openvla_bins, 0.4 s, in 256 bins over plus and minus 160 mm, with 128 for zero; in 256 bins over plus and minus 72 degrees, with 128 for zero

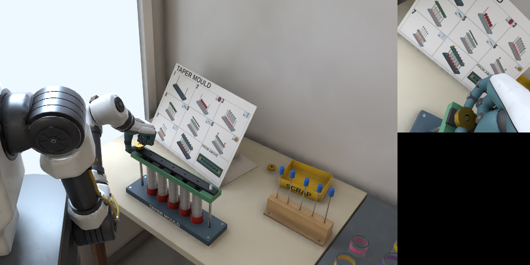R -182 52 1302, -3 82 57, 72 -38 58, 12, tips 17 27 107, 18 65 108, 6 44 63, -10 41 57, -22 41 51. Base. Camera 1729, 1 -83 -56

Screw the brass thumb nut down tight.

128 128 129 128 132 131 46 127 121 131 127 134 130 128 128 129 128 128 128 128 128 128 128 128 128
